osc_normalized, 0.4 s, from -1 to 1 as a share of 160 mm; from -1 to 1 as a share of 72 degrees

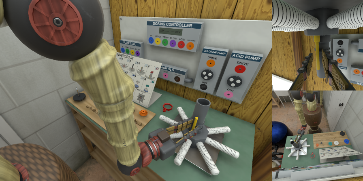R 518 -376 148, 82 -57 0, 57 82 0, 27. Base. Camera 113 -348 571, 73 39 -56, 45 -89 -3

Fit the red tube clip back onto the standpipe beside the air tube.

[-0.007, 0.002, 0.059, 0.005, 0.001, 0.000, -0.09, 0.000, 0.000, 0.000]
